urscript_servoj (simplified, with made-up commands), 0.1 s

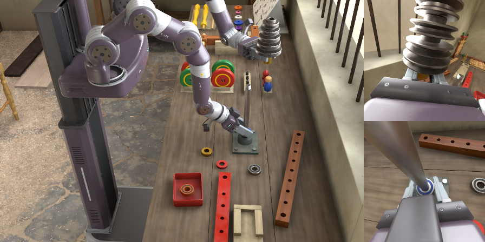R joints -14 57 54 65 -1 -46 0, 536 -71 869, 74 19 -65, 24 -97 0, 45. L joints 5 45 45 69 -55 -77 -163, 610 56 1123, 67 -74 0, -74 -67 0, 30. Torso joints 862. Base. Camera 447 -1319 1869, -10 79 -61, 99 9 -5
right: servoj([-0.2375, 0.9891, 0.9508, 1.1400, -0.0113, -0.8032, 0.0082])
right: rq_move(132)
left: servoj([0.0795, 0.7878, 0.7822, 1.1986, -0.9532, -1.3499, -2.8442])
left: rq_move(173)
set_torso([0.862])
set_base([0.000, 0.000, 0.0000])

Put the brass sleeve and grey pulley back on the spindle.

right: servoj([-0.2347, 1.0333, 0.9348, 1.1089, -0.0104, -0.7755, 0.0058])
right: rq_move(160)
left: servoj([0.0780, 0.7808, 0.7815, 1.2017, -0.9498, -1.3557, -2.8417])
left: rq_move(254)
